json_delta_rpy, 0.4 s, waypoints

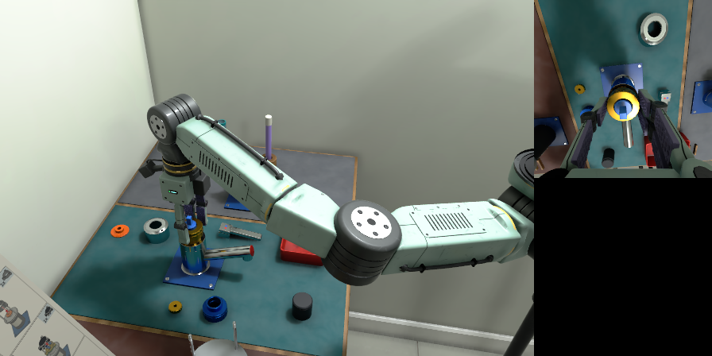R 826 173 945, 0 0 -100, 12 -99 0, 47. Camera 414 727 1583, 32 -73 -61, -92 -40 0

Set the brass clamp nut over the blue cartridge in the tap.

{"arm": {"position": {"x": 0.4, "y": 0.4, "z": -1.5}, "rotation": {"roll": 0.0, "pitch": 0.0, "yaw": 1.9}, "grip": 0.51}}
